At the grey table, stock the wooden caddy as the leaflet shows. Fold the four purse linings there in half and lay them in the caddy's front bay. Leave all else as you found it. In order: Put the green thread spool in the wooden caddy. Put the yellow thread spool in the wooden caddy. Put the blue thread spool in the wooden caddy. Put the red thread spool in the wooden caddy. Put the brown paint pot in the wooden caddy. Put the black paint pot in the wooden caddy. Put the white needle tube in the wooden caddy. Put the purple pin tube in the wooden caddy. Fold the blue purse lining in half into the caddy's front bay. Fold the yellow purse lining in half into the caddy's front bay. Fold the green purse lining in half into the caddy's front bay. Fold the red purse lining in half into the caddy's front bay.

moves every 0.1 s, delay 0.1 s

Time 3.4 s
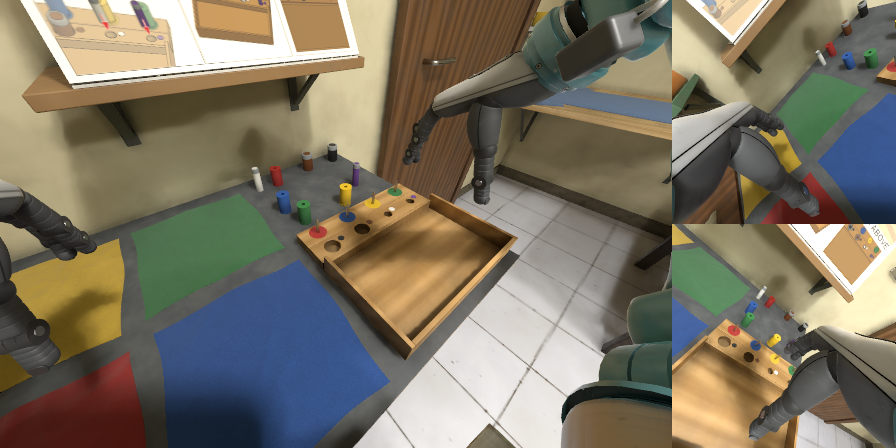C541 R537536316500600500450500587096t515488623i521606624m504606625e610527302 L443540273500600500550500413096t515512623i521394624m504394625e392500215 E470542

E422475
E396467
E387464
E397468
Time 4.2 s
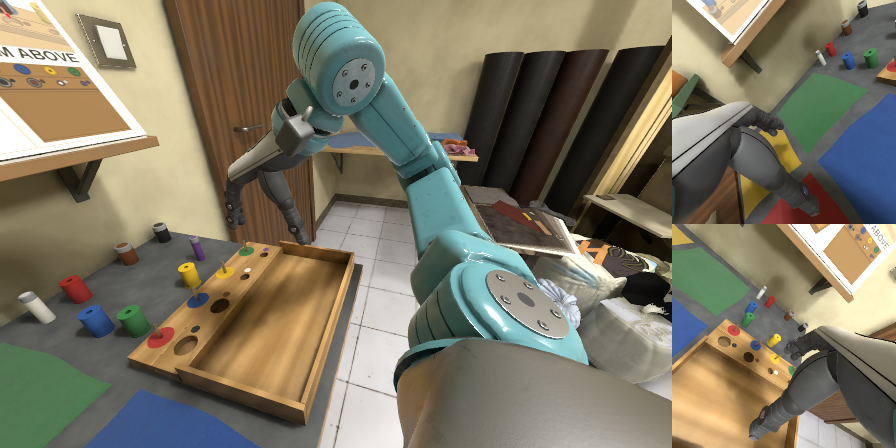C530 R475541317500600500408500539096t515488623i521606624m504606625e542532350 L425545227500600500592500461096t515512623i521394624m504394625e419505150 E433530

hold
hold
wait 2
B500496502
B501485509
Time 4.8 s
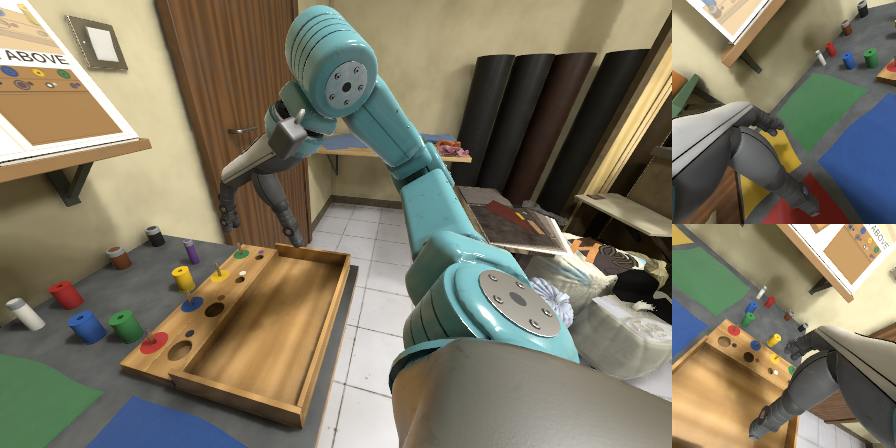C530 R474541317500600500408500538096t515488623i521606624m504606625e541532350 L425545226500600500592500462096t515512623i521394624m504394625e420505149 E432530

B502469518
B502455525
B503447529
B503446530
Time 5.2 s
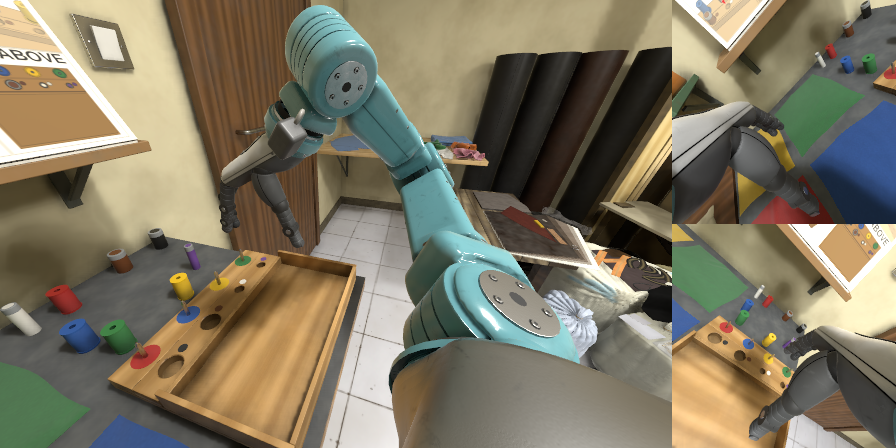C530 R474541317500600500408500538096t515488623i521606624m504606625e542532348 L425545226500600500592500462096t515512623i521394624m504394625e418505147 E432530

B503451528
B503461522
B502475514
B500491506
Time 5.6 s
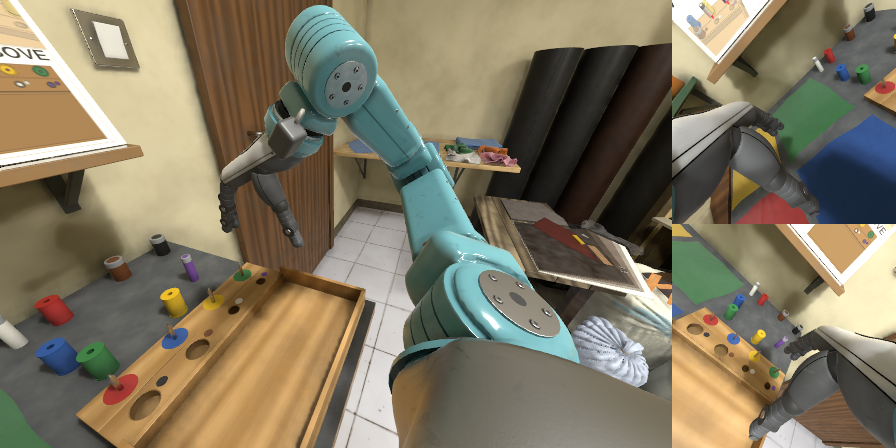C530 R474541316500600500408500538096t515488623i521606624m504606625e541532349 L425545226500600500592500462096t515512623i521394624m504394625e419505147 E432530

hold
hold
hold
hold
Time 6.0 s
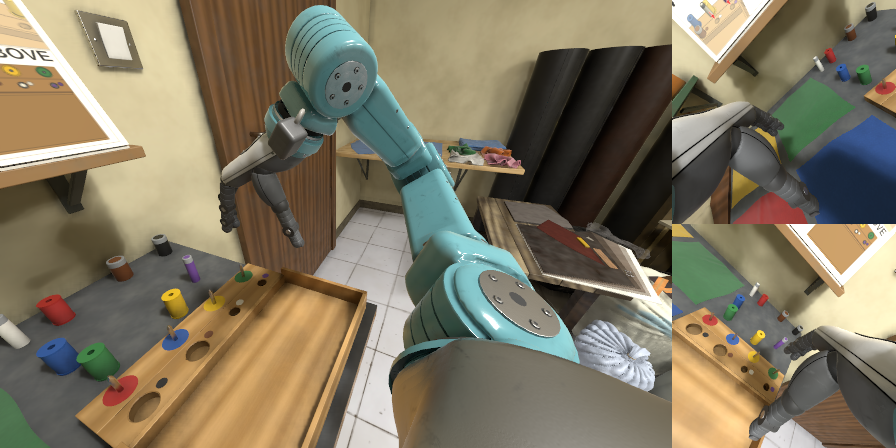C530 R474541317500600500408500538096t515488623i521606624m504606625e541532351 L425545226500600500592500462096t515512623i521394624m504394625e420505149 E432530

hold
hold
E510503
E535511
E568522
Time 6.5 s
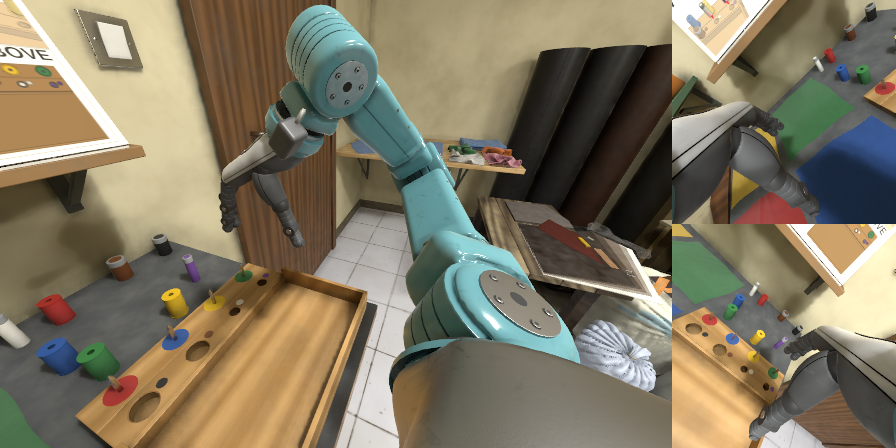C530 R475541317500600500408500539096t515488623i521606624m504606625e542532350 L425545226500600500592500461096t515512623i521394624m504394625e420505149 E433530

E596532
E609537
E602534
E577526
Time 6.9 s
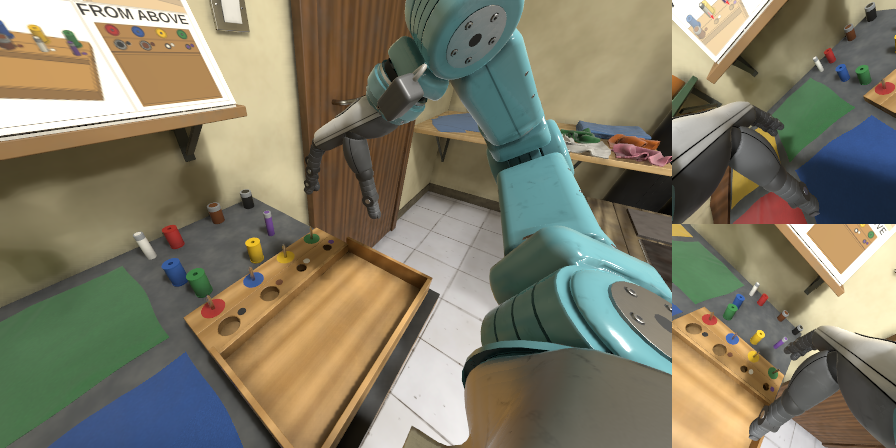C536 R509538321500600500427500568096t515488623i521606624m504606625e583529329 L431542253500600500573500432096t515512623i521394624m504394625e399502183 E453537

hold
hold
hold
hold
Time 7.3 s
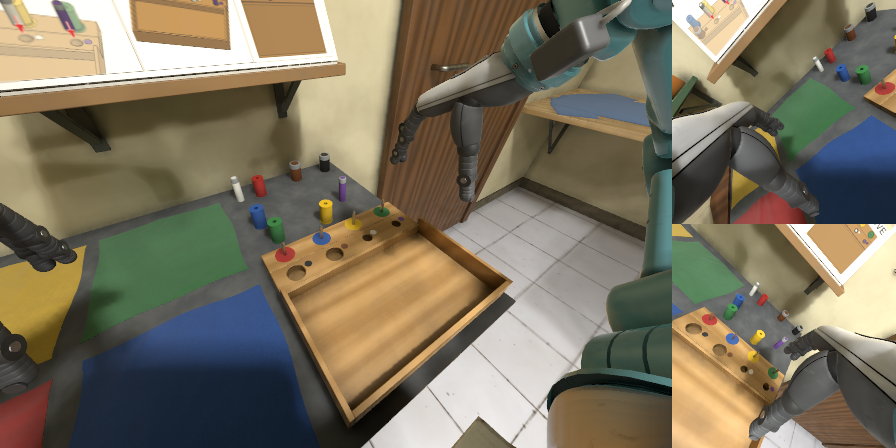C541 R533536317500600500447500585096t515488623i521606624m504606625e607527306 L441540271500600500553500415096t515512623i521394624m504394625e392500211 E468542

hold
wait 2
R488500503502496498500t500505501i500495501m500495500
R475500507504491496500t500510501i500490501m500489500
R463501510505487495500t500511501i500487501m500488500
